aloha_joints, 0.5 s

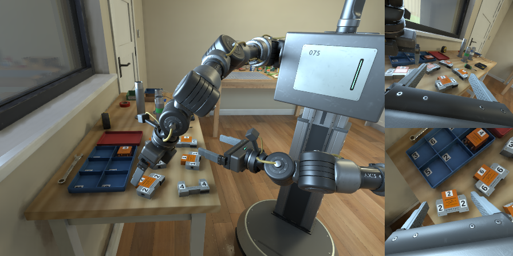R joints 95 1 -133 35 -76 11 17, 716 -302 64, 15 -44 -88, -94 -33 0, 102. L joints 52 6 -62 76 -32 16 -135, 538 -194 115, -1 -100 -6, -100 1 0, 102. Torso joints 718. Camera 1023 124 445, -69 -58 -43, -65 76 3
[0.912, 0.099, -1.090, 1.321, -0.553, 0.285, -2.362, 0.93, 1.654, 0.013, -2.315, 0.606, -1.334, 0.184, 0.293, 0.93, 0.718]

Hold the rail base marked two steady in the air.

[0.912, 0.100, -1.089, 1.323, -0.553, 0.283, -2.361, 0.93, 1.609, 0.003, -2.326, 0.577, -1.307, 0.168, 0.302, 0.93, 0.718]
